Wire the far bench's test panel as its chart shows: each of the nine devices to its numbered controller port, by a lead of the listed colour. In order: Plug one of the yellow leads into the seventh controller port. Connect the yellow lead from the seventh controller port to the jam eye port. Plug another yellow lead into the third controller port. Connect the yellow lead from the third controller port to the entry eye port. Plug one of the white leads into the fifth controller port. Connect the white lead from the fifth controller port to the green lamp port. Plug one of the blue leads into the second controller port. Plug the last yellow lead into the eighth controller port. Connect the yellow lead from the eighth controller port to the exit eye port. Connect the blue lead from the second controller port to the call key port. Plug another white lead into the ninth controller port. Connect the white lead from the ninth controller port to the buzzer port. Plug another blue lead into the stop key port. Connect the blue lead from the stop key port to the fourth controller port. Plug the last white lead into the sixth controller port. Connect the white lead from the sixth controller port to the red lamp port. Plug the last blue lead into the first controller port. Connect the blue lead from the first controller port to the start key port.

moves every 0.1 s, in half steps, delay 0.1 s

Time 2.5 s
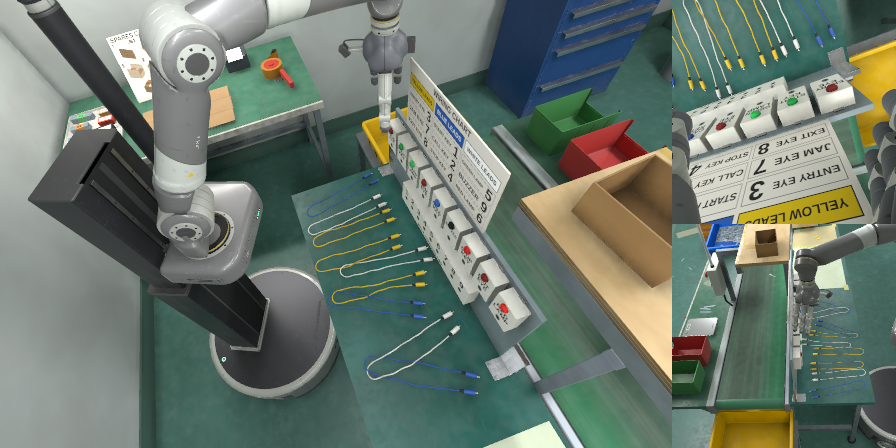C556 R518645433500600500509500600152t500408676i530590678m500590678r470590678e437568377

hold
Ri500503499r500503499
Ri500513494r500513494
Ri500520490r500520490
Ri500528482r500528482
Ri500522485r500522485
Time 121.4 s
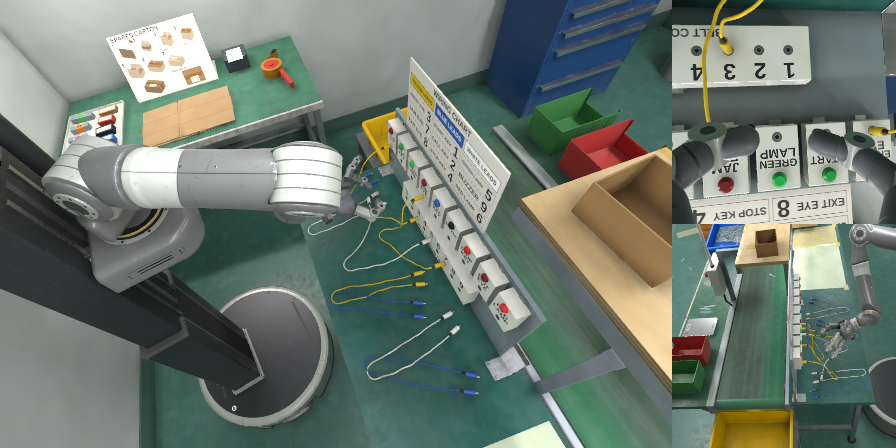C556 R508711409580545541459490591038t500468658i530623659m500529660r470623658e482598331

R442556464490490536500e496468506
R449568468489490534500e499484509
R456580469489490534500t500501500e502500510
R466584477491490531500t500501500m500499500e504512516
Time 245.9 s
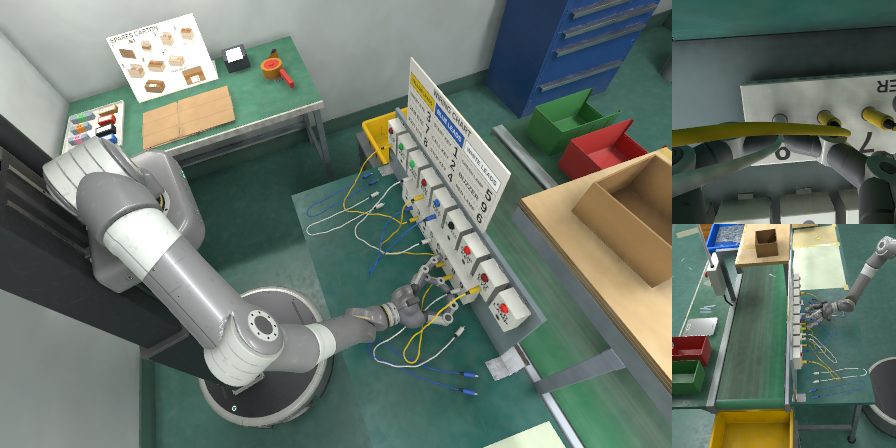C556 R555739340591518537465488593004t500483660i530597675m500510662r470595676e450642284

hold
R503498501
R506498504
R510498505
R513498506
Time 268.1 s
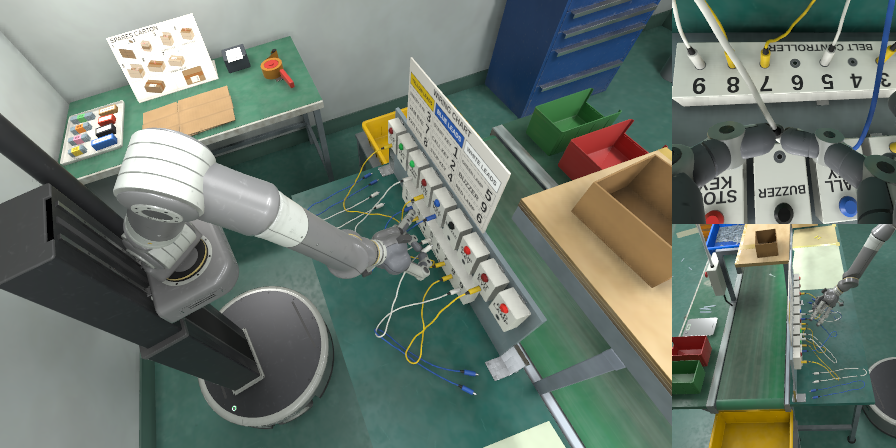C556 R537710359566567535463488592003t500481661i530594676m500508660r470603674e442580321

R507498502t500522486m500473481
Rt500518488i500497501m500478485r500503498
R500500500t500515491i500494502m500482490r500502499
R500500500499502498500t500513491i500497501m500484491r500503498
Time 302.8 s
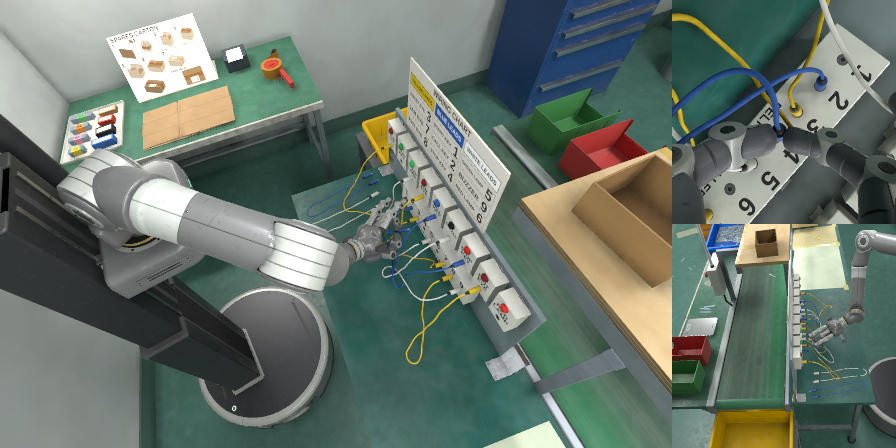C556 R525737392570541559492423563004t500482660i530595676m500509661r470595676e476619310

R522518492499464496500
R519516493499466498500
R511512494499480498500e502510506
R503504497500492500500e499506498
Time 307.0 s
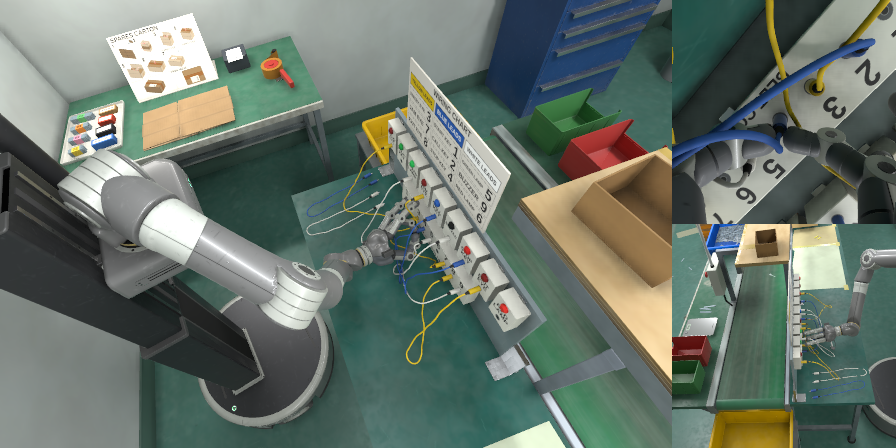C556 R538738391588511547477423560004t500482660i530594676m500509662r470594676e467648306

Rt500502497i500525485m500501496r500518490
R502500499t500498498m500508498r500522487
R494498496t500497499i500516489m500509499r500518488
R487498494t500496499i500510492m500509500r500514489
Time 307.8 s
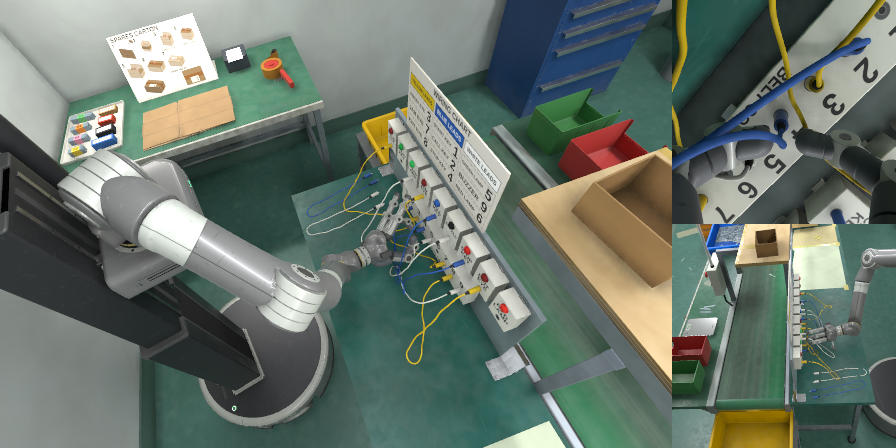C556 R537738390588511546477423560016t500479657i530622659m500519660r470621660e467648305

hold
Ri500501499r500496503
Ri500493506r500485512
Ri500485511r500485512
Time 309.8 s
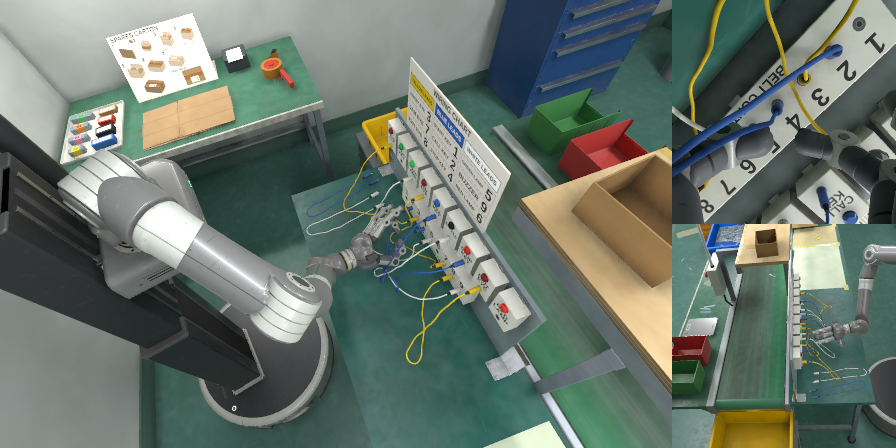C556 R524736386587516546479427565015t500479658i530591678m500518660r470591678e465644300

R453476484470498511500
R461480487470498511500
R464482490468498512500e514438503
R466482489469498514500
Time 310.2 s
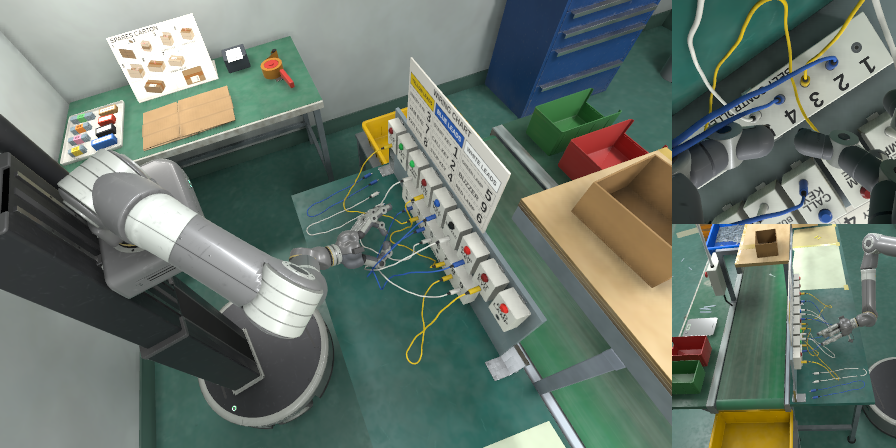C556 R514732382584534542483443580015t500480658i530591678m500518660r470591678e468629298

R468484489471498513500
R470486488470498511500
R472486489468498512500
R472486489469500514500
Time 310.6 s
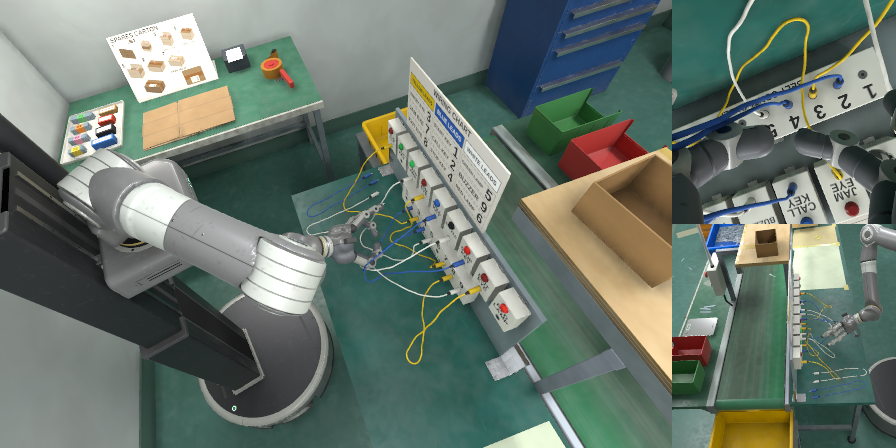C556 R507729380579551534485462591015t500480658i530591678m500518660r470591678e472615301

R470486490469500514500
R470488490470500511500
R470488490470500511500e512456543
R470488488468500512500e511454545
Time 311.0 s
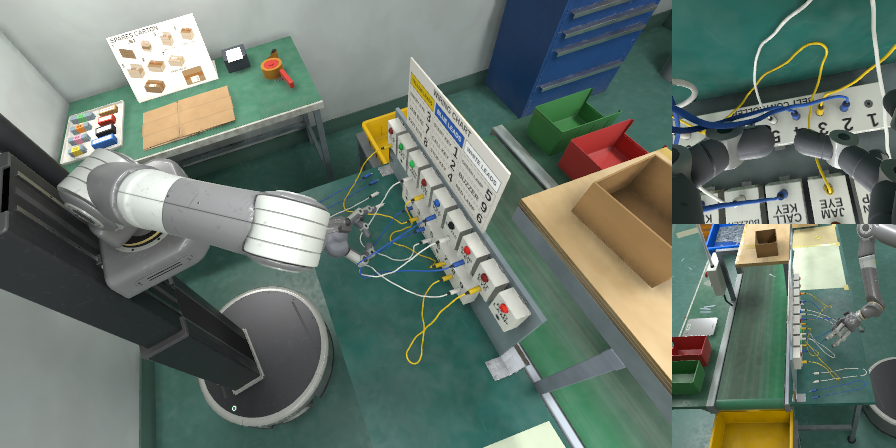C556 R501726377573565522485484598014t500481658i530591678m500518660r470591678e475601311

R470488488468502512500
R470488490472502511500
R478492491483504506500
hold
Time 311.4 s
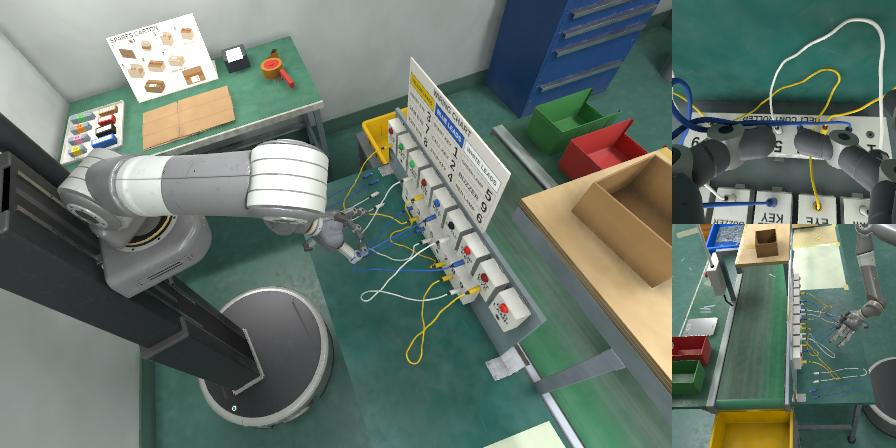C556 R496724376567574508482505598013t500481658i530591678m500518660r470591678e477590323

hold
hold
R492500497
hold
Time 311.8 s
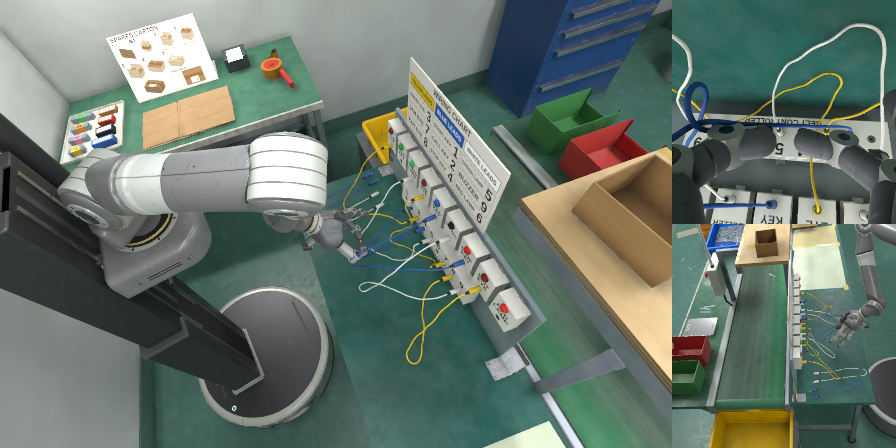C556 R496724375566575507483506598013t500482658i530591678m500518660r470591678e477588325

hold
hold
hold
hold
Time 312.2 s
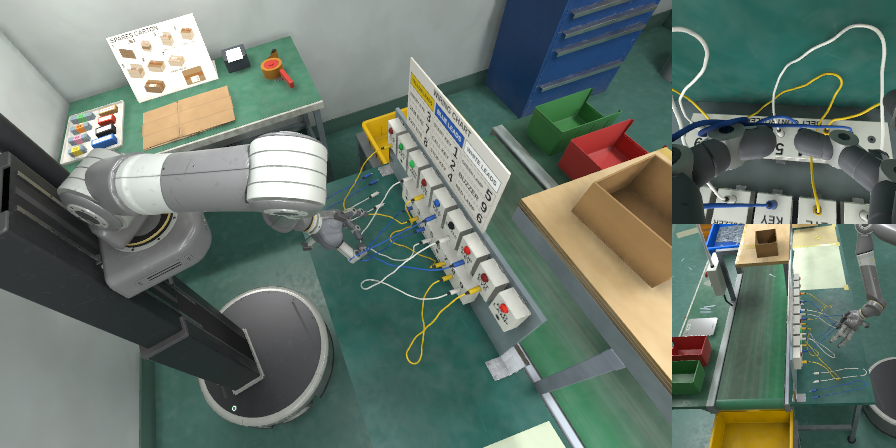C556 R496724375566575507483506598013t500482658i530591678m500518660r470591678e477588325

hold
hold
hold
R505502502516498498500
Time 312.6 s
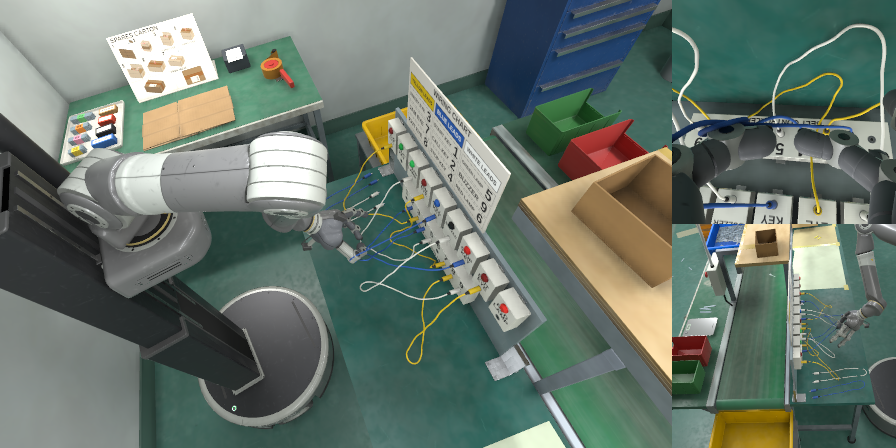C556 R496724375566575506483506598013t500482658i530591678m500518660r470591678e477588325

R514504510530492501500
R521504511535492502500e478512425
R525506516533490502500e477516423
R522506519534488504500
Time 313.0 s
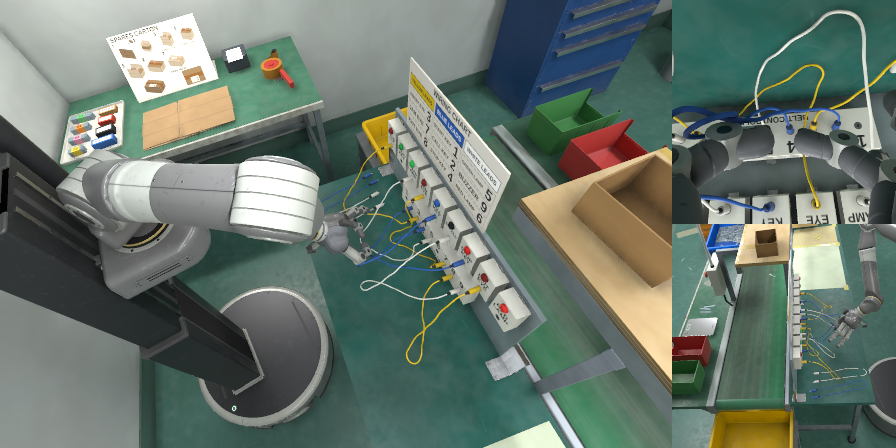C556 R498724377564574522478490597015t500480658i530591678m500518660r470591678e475589315

R520506520534488504500
R518506519534490506500
R516508520535492508500
R514508520535494508500
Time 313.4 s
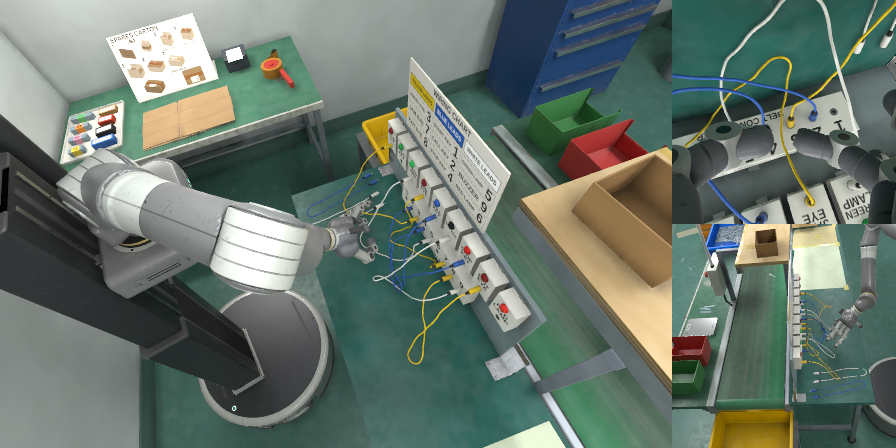C556 R503726383557568546472463589015t500480658i530591678m500518660r470591678e470594301

R513506523535494508500e454570419
R512508521536494510500
R510508522534494511500
R510508520531496509500
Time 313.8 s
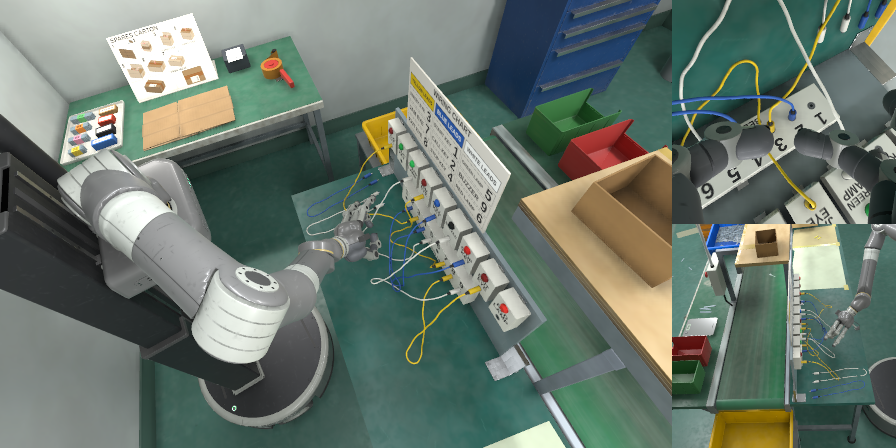C556 R505728388550558565472440575015t500480658i530591678m500518660r470591678e461608285

R510508520529496508500
R507506519528496506500e428606452
R507506512524498506500e439592470
R509506512519498506500e463562486
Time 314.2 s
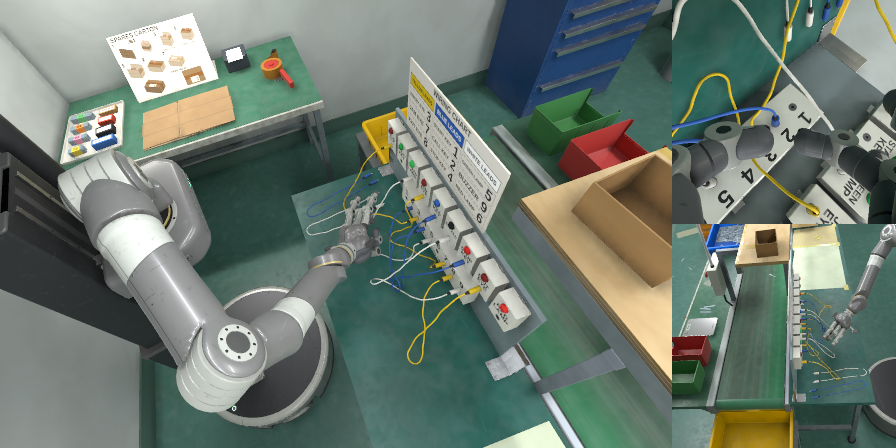C556 R506729393545546577475424560015t500480658i530591678m500518660r470591678e448628274

R509508514519498506500e493534505
R506510517524498508500e530510527
R503508520526496507500e546496538
R503504514517498504500e531496527
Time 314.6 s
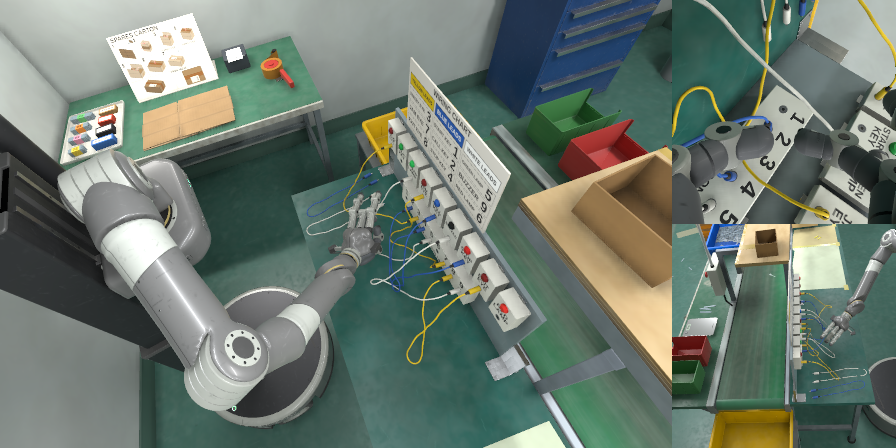C556 R508730396542537583478416549015t500480658i530591678m500518660r470591678e446637275

Re510500509
hold
hold
R500488496493504494500i500527485r500527485
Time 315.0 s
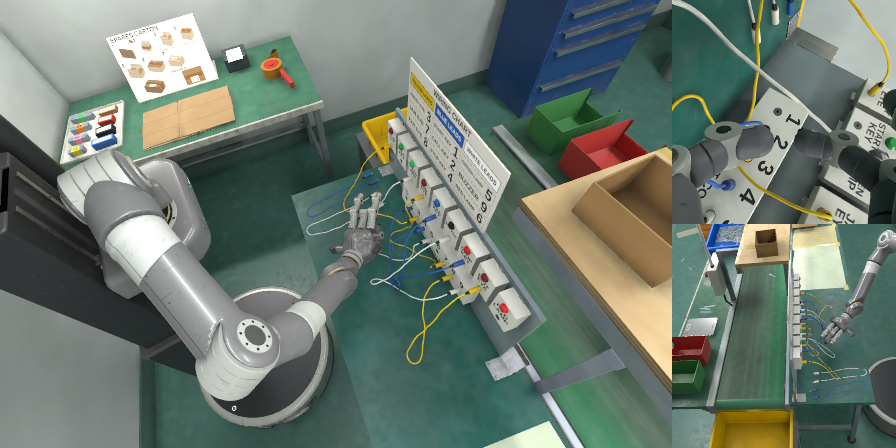C556 R508730397541531586479412542015t500480658i530591678m500518660r470591678e450636278

R501476491485508489500i500533480r500533480e447518460
R499470487484510487500e439522459
R498472488486508486500i500514489r500514489e454512470
R498476494487506488500e481492484
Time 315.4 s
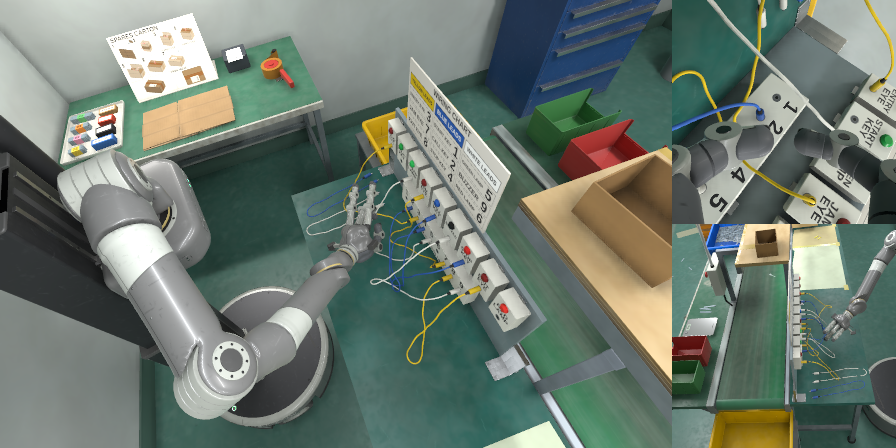C556 R508725395548535580474418552015t500480658i530621660m500518660r470621660e442639272

R500476494487506488500e509468496
R500472489484510485500e538438509
R501468487480512480500
R504466483477512479500
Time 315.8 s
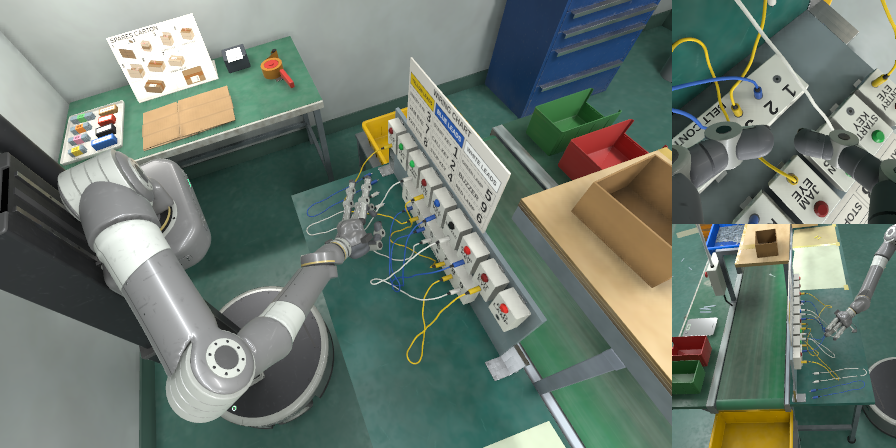C556 R508719393557539573470428562015t500480658i530625657m500518660r470624657e443632270

R509466479477514479500
R513468478476514477500
R516468481478512476500
R520468480478512476500
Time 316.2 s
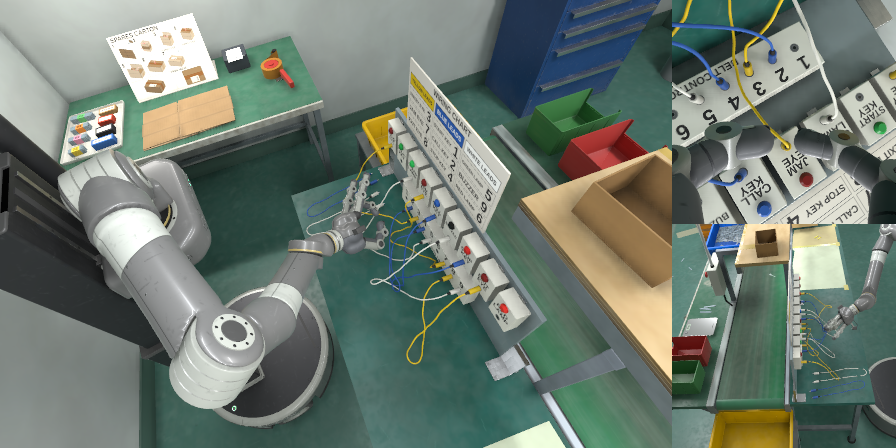C556 R511712388570540560465446577015t500480658i530625657m500518660r470625657e450619274

R522470479478512476500
R526472477479510474500e506500504
R532472477479510474500e503506501
R536474478480510475500e504510505
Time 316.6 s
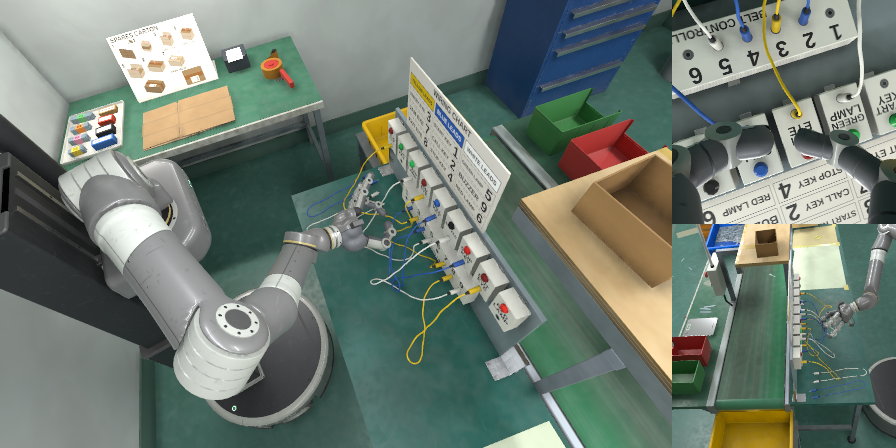C556 R516706383581535548463466587015t500480658i530625657m500518660r470625657e453616276

R539478479479510474500
R547486484482508475500
R557494491485506478500
R554502497490504485500
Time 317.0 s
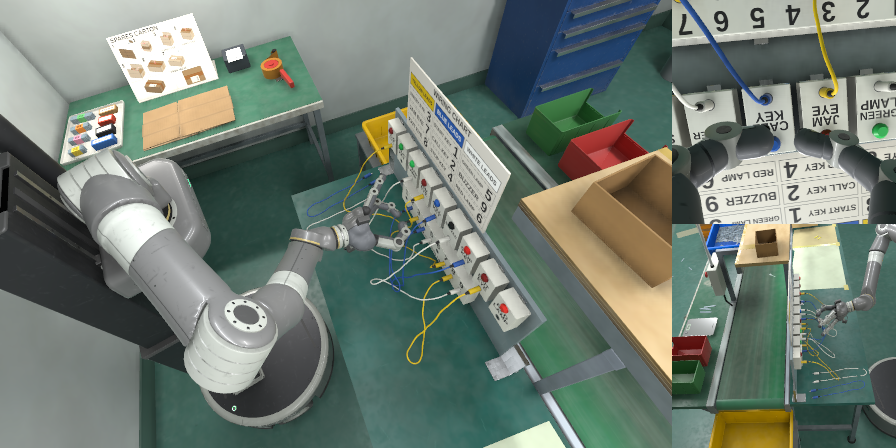C556 R525701379588526539464485592015t500480658i530625657m500518660r470625657e455618278

R545508500494502489500
R524506502
R507502502
hold
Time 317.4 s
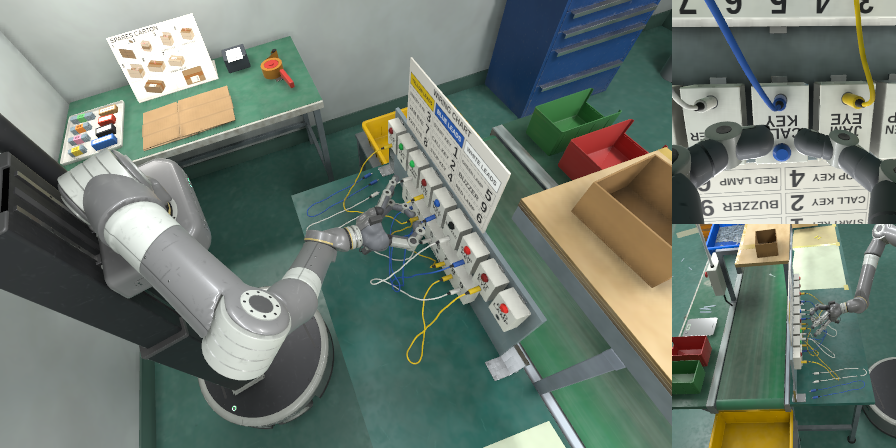C556 R534702379591520536464493593015t500480658i530625657m500518660r470625657e458621283

hold
R512512504
R526524505e507524512
R524524508e507524512
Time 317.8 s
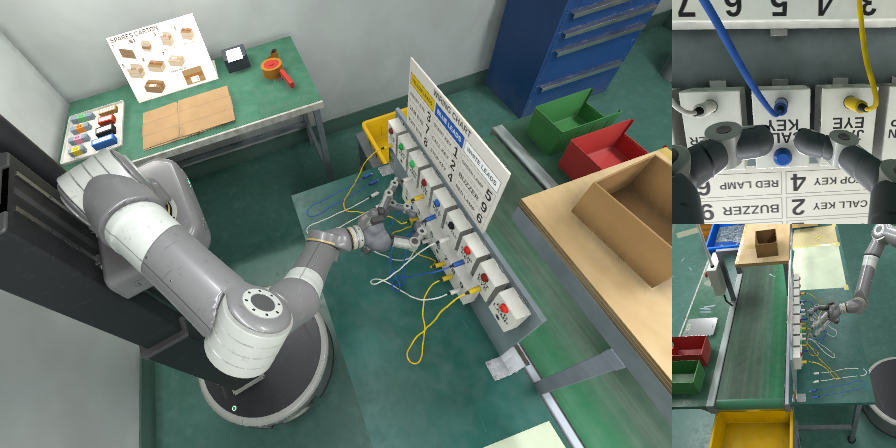C556 R536704379591520536465493593015t500480658i530625657m500518660r470625657e459621283

R517516506e509510512
R510508503
R505504502
hold
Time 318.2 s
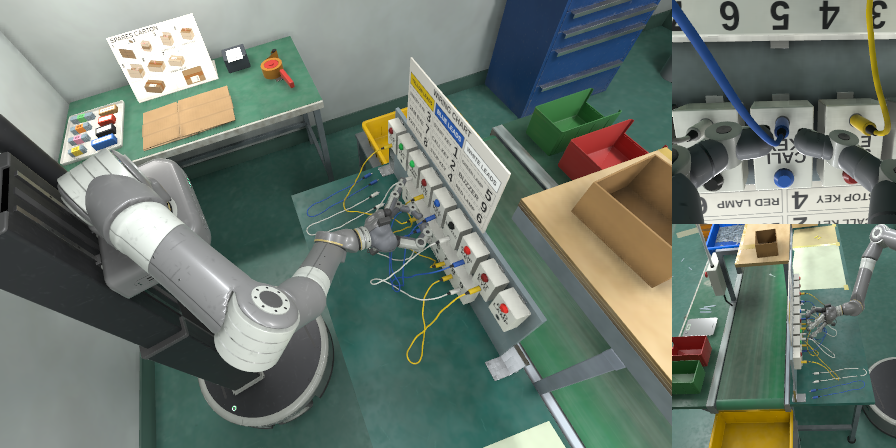C556 R540707380591520536465493593015t500480658i530625657m500518660r470625657e460625286

hold
hold
Rt500505500m500495500
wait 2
Rt500504500m500495500
